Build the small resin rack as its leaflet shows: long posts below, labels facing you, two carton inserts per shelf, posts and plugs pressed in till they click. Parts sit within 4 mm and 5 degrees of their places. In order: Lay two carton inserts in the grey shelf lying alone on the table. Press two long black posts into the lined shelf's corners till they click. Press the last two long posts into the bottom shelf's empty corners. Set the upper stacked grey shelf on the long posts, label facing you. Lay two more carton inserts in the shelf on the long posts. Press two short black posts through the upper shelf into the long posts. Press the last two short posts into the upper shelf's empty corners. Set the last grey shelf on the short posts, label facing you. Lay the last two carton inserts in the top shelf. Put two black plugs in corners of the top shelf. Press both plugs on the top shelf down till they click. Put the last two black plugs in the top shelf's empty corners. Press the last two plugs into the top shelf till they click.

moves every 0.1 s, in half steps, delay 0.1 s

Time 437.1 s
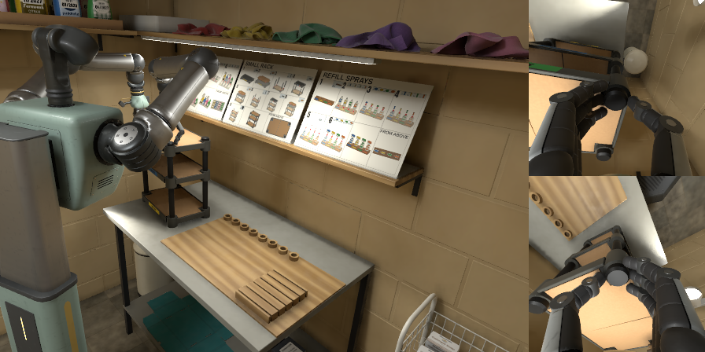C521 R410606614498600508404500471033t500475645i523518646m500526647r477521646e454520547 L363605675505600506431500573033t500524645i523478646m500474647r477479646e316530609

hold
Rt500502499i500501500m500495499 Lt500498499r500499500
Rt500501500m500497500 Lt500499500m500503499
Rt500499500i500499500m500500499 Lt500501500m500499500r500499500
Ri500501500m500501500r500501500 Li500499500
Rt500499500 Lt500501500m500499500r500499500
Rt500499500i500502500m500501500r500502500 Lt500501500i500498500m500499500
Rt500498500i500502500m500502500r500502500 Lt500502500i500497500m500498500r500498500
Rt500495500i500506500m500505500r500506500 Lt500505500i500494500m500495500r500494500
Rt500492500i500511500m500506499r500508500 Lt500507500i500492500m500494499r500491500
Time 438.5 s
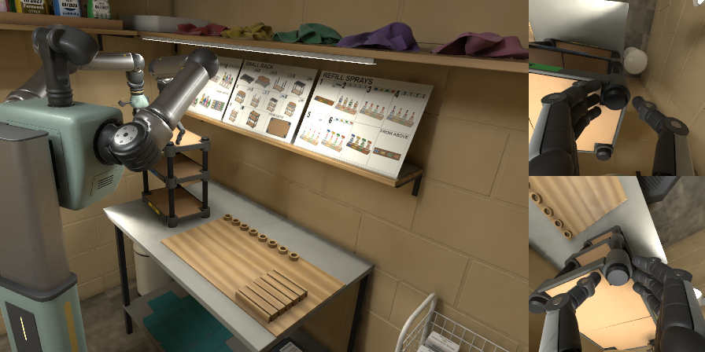C521 R410606614498600508404500472048t500467645i523531646m500533647r477531647e454520547 L363605675505600506431500573047t500532645i523469646m500468646r477469646e315530609

R500488496508500502500 L498490495505500494500t500501500
R501472494520500505500 L498474495514500485500
R495454488525500508500 L508456493519500480500
R487442482521500506500 L525446495515500483500
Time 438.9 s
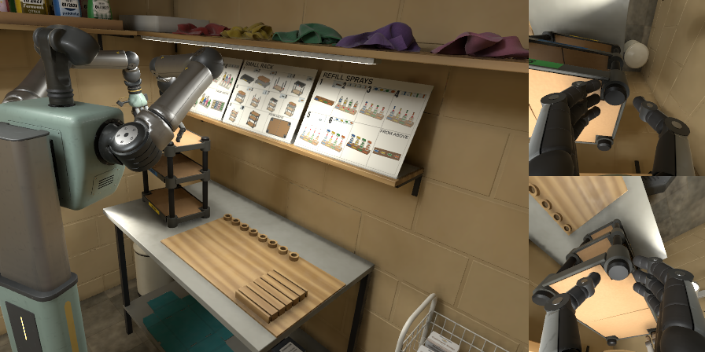C521 R410602614495598517404500472048t500466645i523532646m500532647r477532647e458519543 L363601676512598512431500573048t500533645i523469646m500468646r477468646e308529609

R482436482513500505500 L542446501509500491500
R481438484 L554448509
R480446486e479472487 L553456511
R481456488e478474491 L543466508
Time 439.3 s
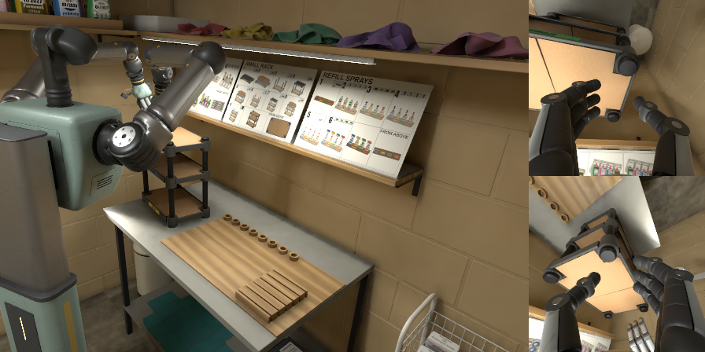C521 R406588611492596525404500472048t500466645i523532646m500532647r477532647e461515536 L372590677518597518431500573048t500533645i523469646m500468646r477468646e309525607

R485470490 L526476502
hold
R498496495 L498496495501500498500
hold
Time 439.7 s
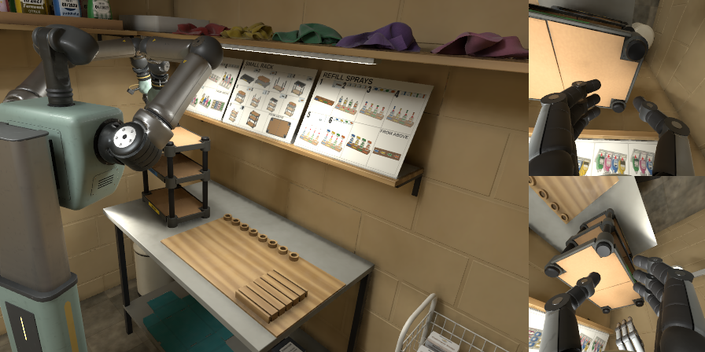C521 R403583609492596525404500472048t500466645i523532646m500532647r477532647e458511534 L377586678518597518431500573048t500533645i523469646m500468646r477468646e318524606

hold
hold
hold
R498498495
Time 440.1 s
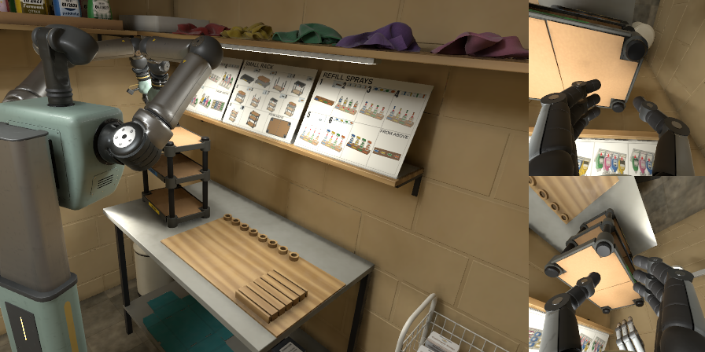C521 R403583610492596525404500472048t500466645i523532646m500532647r477532647e458511534 L377586678519597518431500573048t500533645i523469646m500468646r477468646e317524606

hold
R500498496
hold
hold
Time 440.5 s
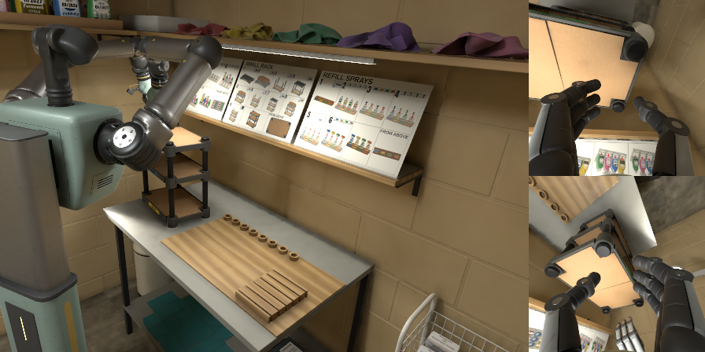C521 R403583609492596525404500472048t500466645i523532646m500532647r477532647e458511534 L377586678519597518431500573048t500533645i523469646m500468646r477468646e317524606

hold
hold
hold
hold
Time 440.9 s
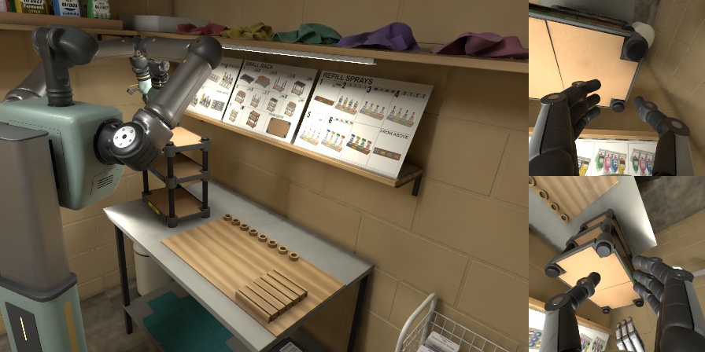C521 R403583609492596525404500472048t500466645i523532646m500532647r477532647e459511534 L377586678519597518431500573048t500533645i523469646m500468646r477468646e317524606

hold
hold
hold
hold
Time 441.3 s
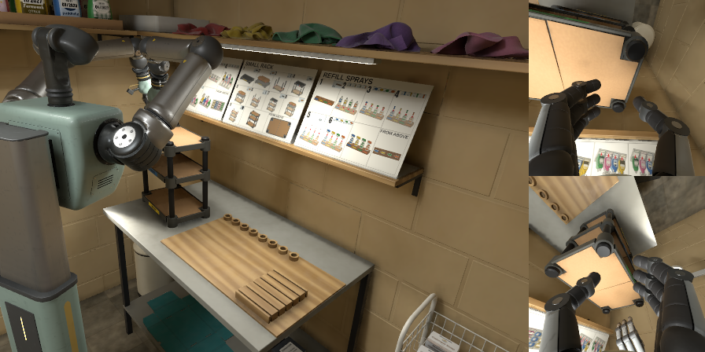C521 R403583609492596525404500472048t500466645i523532646m500532647r477532647e459511534 L377586678519597518431500573048t500533645i523469646m500468646r477468646e317524606

done
